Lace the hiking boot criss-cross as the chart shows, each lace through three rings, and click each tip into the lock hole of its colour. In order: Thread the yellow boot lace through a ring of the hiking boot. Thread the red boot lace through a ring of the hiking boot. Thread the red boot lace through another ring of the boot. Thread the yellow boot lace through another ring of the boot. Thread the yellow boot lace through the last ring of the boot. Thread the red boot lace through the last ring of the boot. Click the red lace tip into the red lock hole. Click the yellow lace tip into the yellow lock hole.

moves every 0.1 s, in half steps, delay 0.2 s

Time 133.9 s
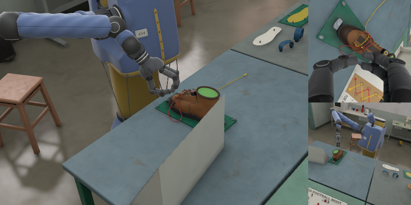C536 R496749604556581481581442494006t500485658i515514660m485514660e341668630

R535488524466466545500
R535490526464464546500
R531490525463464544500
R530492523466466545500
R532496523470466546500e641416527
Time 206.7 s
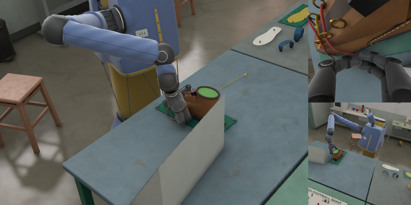C536 R501776591514594532547522415000t500494657i515507660m485506659e391668610

R475498490
R477496489
R477496491
R477498491
R477498491500498502500
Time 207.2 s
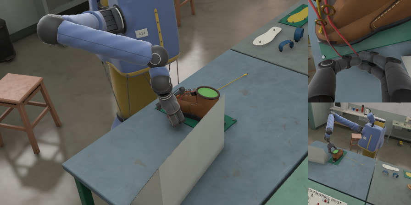C536 R495776588514594532547522415000t500493657i515507660m485506659e386669611

R475498492
R477498491
R477498491e489498505
R482498494
hold
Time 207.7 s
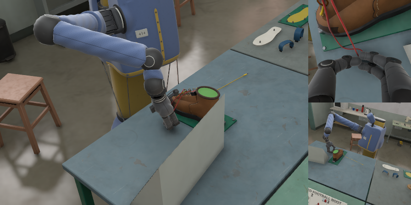C536 R488776585513594532548522415000t500493657i515507661m485506659e383668612

hold
hold
R500496502
hold
hold
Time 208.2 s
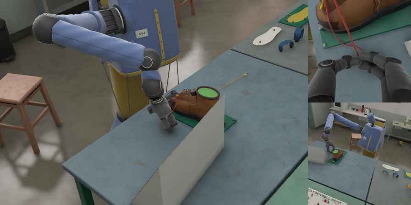C536 R487777584513594532548523415000t500493657i515507661m485506659e382668612

R500496502
hold
hold
hold
hold
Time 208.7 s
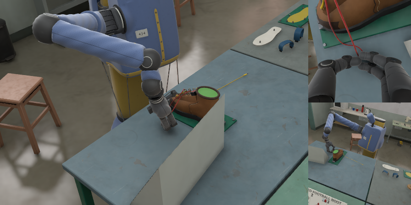C536 R487776584513594532548523415000t500493657i515507660m485506659e382668612

hold
hold
hold
hold
hold
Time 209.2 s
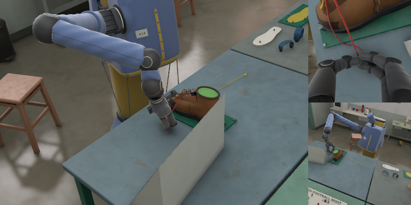C536 R487776584513594532548523415000t500493657i515507660m485506659e382668612

R498498500
R495500497
R492500494
R490500494
R491500496498502499500
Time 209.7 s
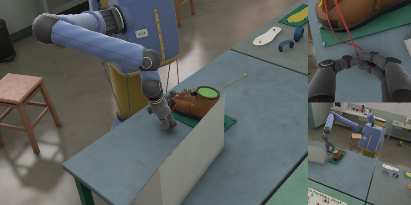C536 R486777583513594532548523415000t500493657i515507660m485506659e382668612

R493502496
hold
R500498500
hold
hold
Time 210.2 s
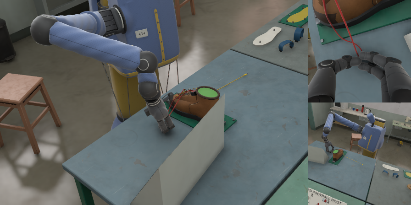C536 R484778582514594531547522415000t500493657i515507660m485506659e380669612

hold
R498498500502498501500
hold
R500498502500500500500
hold
hold
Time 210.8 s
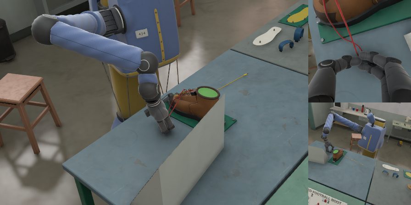C536 R484778582513594532548523415000t500493657i515507660m485506659e381669612

hold
hold
hold
R501498504
hold
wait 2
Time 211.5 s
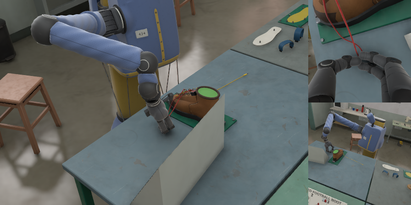C536 R484778582513594532548522415000t500493657i515507660m485506659e381669612

Rt500501500m500500499
Rt500497500i500501499m500503500
Rt500493501i500505500m500506501
Rt500492501i500507500m500507501
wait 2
Rm500501500
hold
